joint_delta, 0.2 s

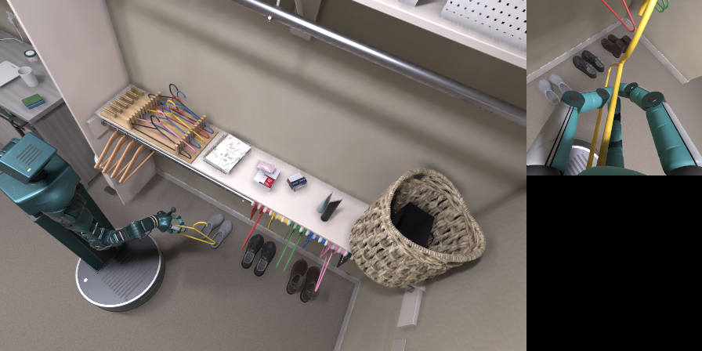R joints -34 -2 140 43 -85 94, 369 293 891, 60 47 -65, 53 -84 -12, 3, tips 0 -5 150, 9 5 155, -11 6 154. Torso joints 567. Base. Camera 881 -48 2320, -23 50 -83, 80 59 14

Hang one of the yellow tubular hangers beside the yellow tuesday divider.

R501501499501500499498t500501500i499499499m500500499 B508500501
